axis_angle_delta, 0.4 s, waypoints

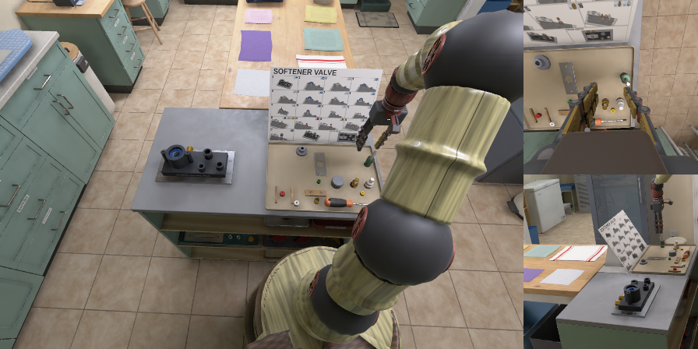R 446 -381 147, 0 1 -100, -36 -93 -1, 54. Camera 40 165 862, 49 -17 -86, -32 -95 0

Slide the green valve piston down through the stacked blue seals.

position: -1.4 -4.4 -1.9; rotation: -0.95 0.31 0.04 0.7
